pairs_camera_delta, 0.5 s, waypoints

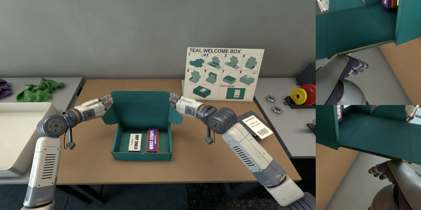R 110 -15 680, 2 -40 92, -100 -1 1, 96, tips 15 -12 123, 21 106 124, 4 107 125, -13 107 121, -28 104 102. L -253 -4 671, -9 -41 91, -99 8 -7, 96, tips 15 12 123, 21 -106 124, 4 -107 125, -13 -107 122, -27 -101 104. Base. Head 6 48. Camera 671, 0 -67 -74

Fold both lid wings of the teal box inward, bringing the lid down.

R: position x=+17 y=+1 z=-2 rotation rx=+0.0 ry=+1.0 rz=+1.1 thumb thumb_x=+0 thumb_y=+0 thumb_z=+0 index index_x=+1 index_y=+0 index_z=+0 middle middle_x=+0 middle_y=+0 middle_z=+0 ring ring_x=+0 ring_y=+0 ring_z=+0 little little_x=+0 little_y=+0 little_z=+1 | L: position x=-15 y=+1 z=-1 rotation rx=+0.0 ry=-1.2 rz=-0.6 thumb thumb_x=+0 thumb_y=+0 thumb_z=+0 index index_x=+0 index_y=+1 index_z=+0 middle middle_x=+0 middle_y=+0 middle_z=+0 ring ring_x=+0 ring_y=+1 ring_z=+0 little little_x=-1 little_y=-3 little_z=-2 | base forward=+0 left=+0 turn_left=+0.0
